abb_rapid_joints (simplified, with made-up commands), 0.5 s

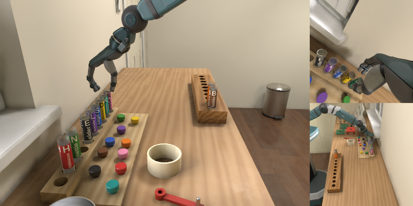R joints -16 53 67 24 0, 757 216 151, -1 -1 -100, 96 28 -1, 38, tips 15 20 124, 24 73 125, 6 74 125. Torso joints 687. Base. Camera 257 750 394, 46 -80 -39, -87 -50 -1
MoveAbsJ [-16.0,52.7,67.3,23.7,-0.4], v10, fine, tool0;
g_MoveTo 38.1;
Set_thumb [15.0,20.3,124.2];
Set_index [24.3,73.2,125.1];
Set_middle [6.0,73.7,125.0];
Set_torso [686.7];
Set_base [0.0,0.0,0.0];

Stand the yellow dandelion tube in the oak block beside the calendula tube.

MoveAbsJ [-16.8,56.2,61.9,25.1,-0.1], v50, fine, tool0;
Set_thumb [15.2,19.7,124.2];
Set_index [24.3,72.8,125.2];
Set_middle [6.0,73.9,125.1];
